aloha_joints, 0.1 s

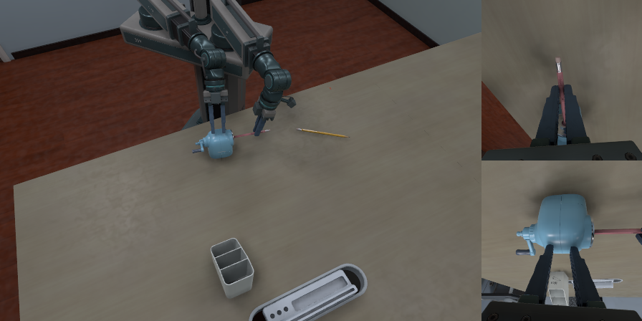R joints -58 45 45 -18 -60 35, 425 314 108, 50 28 -82, -48 88 1, 26. L joints 49 3 4 13 -94 -100, 345 428 72, 11 -20 -97, 78 62 -4, 7. Torso joints 641. Camera 1070 695 958, -53 -24 -81, -42 91 0
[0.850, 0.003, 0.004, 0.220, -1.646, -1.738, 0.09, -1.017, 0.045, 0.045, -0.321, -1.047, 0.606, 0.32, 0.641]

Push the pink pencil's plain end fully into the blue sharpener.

[0.836, 0.002, 0.003, 0.228, -1.644, -1.721, 0.00, -1.017, 0.047, 0.047, -0.318, -1.064, 0.598, 0.33, 0.640]
